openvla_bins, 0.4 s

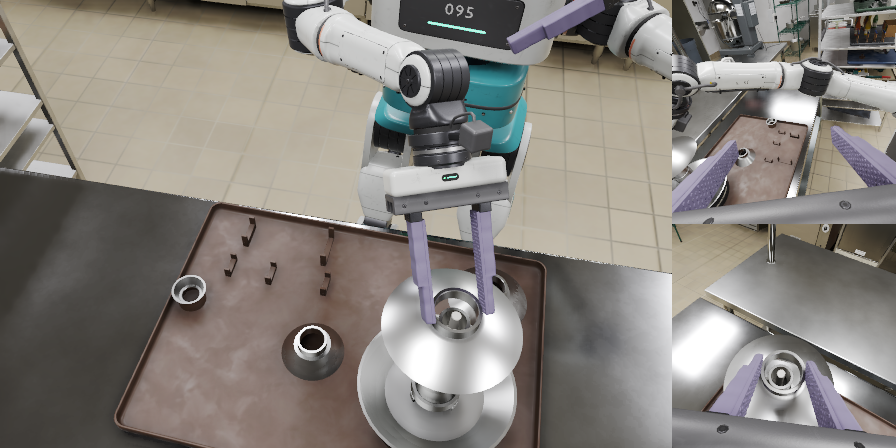R 139 95 719, 13 98 15, -98 14 -10, 58. L 223 -288 847, -85 43 29, -18 -77 61, 128. Camera 948, -1 -61 -79

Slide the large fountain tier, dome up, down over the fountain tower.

129 159 168 128 128 128 77 128 128 128 128 128 128 255
